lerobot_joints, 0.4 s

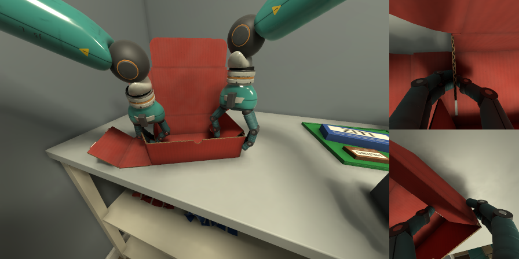R joints 104 38 -109 80 -70 61 2, 513 -104 873, -1 -1 -100, -60 -80 1, 65, tips 0 -46 145, 12 30 146, -12 42 147. L joints 94 44 -101 91 -108 55 -11, 552 125 843, 34 1 -94, 5 -100 1, 0, tips 0 7 144, 12 -7 144, -12 -5 146. Torso joints 482. Base. Head 0 28. Camera 198 0 1066, 88 0 -47, 0 -100 0
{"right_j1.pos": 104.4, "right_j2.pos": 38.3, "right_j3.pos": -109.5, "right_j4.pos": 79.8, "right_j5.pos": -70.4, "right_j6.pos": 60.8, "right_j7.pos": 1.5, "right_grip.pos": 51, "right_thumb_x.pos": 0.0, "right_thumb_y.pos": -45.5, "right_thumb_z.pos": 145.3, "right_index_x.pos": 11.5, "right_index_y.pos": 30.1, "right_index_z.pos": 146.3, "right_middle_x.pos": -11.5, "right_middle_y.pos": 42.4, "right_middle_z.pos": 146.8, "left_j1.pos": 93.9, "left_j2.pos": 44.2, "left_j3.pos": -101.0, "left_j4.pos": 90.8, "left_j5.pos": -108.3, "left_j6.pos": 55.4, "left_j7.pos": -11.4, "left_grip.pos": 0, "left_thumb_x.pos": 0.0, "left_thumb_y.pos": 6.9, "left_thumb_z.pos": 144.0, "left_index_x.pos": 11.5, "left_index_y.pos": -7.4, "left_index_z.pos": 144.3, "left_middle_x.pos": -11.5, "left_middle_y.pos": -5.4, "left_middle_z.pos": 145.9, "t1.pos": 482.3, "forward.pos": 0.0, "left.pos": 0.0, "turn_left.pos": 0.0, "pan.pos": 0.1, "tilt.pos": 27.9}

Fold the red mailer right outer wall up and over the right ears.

{"right_j1.pos": 105.4, "right_j2.pos": 43.8, "right_j3.pos": -111.3, "right_j4.pos": 87.9, "right_j5.pos": -73.6, "right_j6.pos": 51.9, "right_j7.pos": 6.6, "right_grip.pos": 35, "right_thumb_x.pos": 0.0, "right_thumb_y.pos": -30.9, "right_thumb_z.pos": 144.1, "right_index_x.pos": 11.5, "right_index_y.pos": 25.3, "right_index_z.pos": 145.1, "right_middle_x.pos": -11.5, "right_middle_y.pos": 35.6, "right_middle_z.pos": 145.9, "left_j1.pos": 93.1, "left_j2.pos": 43.7, "left_j3.pos": -101.4, "left_j4.pos": 89.8, "left_j5.pos": -107.7, "left_j6.pos": 54.9, "left_j7.pos": -12.4, "left_grip.pos": 0, "left_thumb_x.pos": 0.0, "left_thumb_y.pos": -23.0, "left_thumb_z.pos": 124.1, "left_index_x.pos": 11.5, "left_index_y.pos": 15.9, "left_index_z.pos": 132.5, "left_middle_x.pos": -11.5, "left_middle_y.pos": 18.7, "left_middle_z.pos": 132.3, "t1.pos": 481.4, "forward.pos": 0.0, "left.pos": 0.0, "turn_left.pos": 0.0, "pan.pos": 0.1, "tilt.pos": 27.9}
